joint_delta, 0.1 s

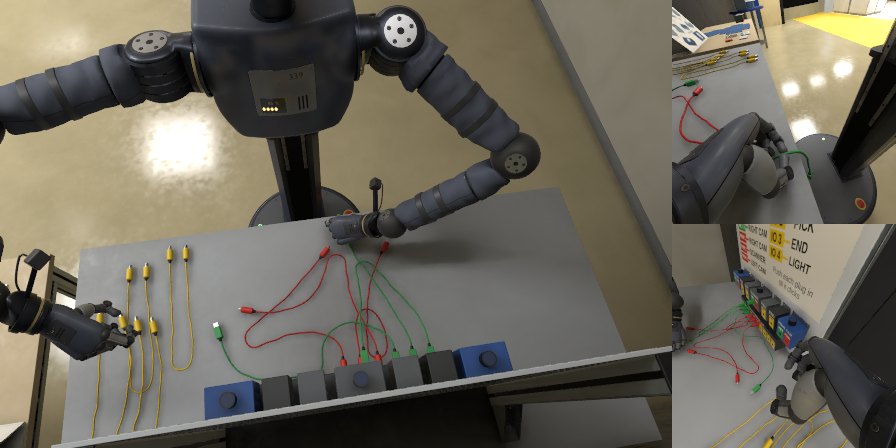R joints 99 76 -107 88 136 -62 -31, 491 -352 294, -29 37 -88, 78 62 0, 14, tips 17 26 106, 18 68 107, 6 43 74, -10 40 66, -22 40 59. L joints 64 44 -126 109 110 -24 -44, 216 102 4, -47 -3 -88, -6 100 0, 0, tips 18 -37 106, 19 -51 108, 6 -44 69, -10 -40 62, -21 -39 56. Torso joints 852. Base. Camera 709 10 1108, -40 7 -91, 15 99 1

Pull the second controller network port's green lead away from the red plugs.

R500500500500500500500501t500500500i499501500m500500500r500500500l500500500 L526513495528489493524500t500495498i500504497m500500497r500500497l501500499 B500500500
